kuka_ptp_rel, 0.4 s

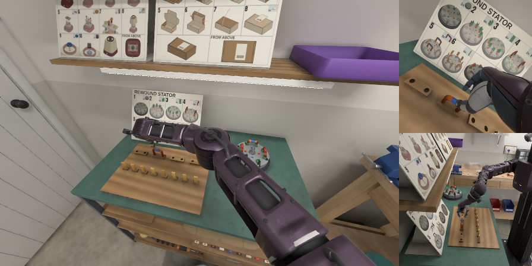R joints 87 -11 -99 49 55 -69 93, 629 142 965, 6 16 -98, 94 -34 0, 13, tips 13 21 104, 13 58 105, 5 36 62, -8 34 55, -18 33 50. Torso joints 686. Base. Head -7 39. Camera 136 -11 1418, 77 -10 -63, -13 -99 0

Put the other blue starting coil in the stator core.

PTP_REL {A1 -4.86, A2 -0.76, A3 1.99, A4 -2.60, A5 -5.25, A6 1.49, A7 -0.41}
GRIP(12.8)
